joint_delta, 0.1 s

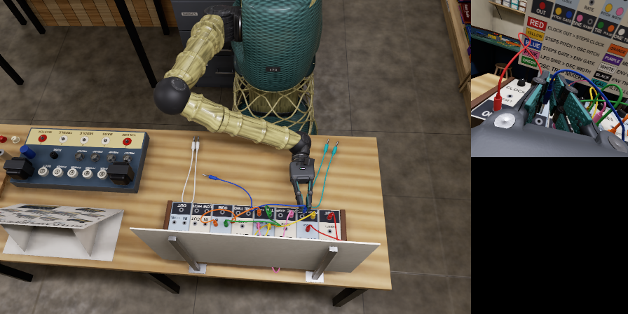R joints 111 12 57 116 10 89 123, 789 126 978, 100 9 -3, 9 -100 0, 12. Torso joints 528. Base. Camera 1233 18 2160, -46 -10 -88, -8 99 -7

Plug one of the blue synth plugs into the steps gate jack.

R490497494497491505505488 B500500500
